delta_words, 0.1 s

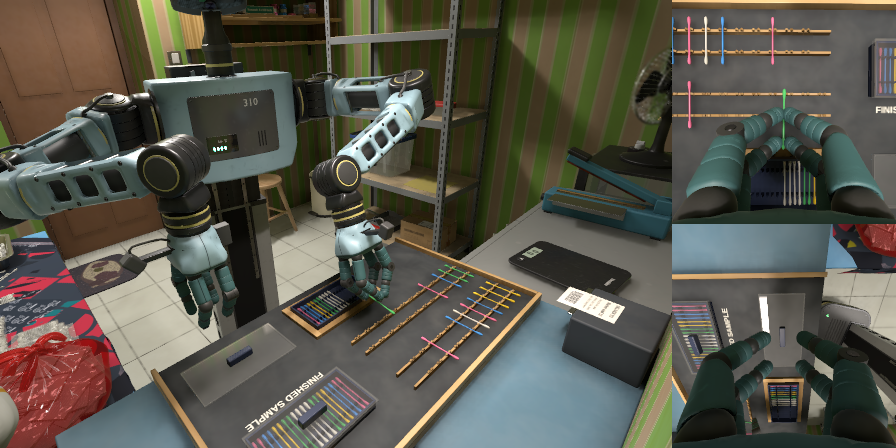R -206 347 455, 0 100 0, -68 0 73, 26, tips 19 -21 131, 19 21 131, -19 21 131, -19 -21 131. L 52 410 567, 27 92 -30, -73 0 -68, 0, tips 19 5 131, 19 -7 131, -19 -9 131, -19 8 131. Base. Camera 492, -2 43 90, 100 4 0

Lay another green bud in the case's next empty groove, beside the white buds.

R right 0 tipaway 0 open 1t500500500i500500500m500500500r500500500 L left 40 down 3 away 49 tipaway 3 ccw 1 tipleft 3t500498499i500505498m500505498r500496499 B500500500
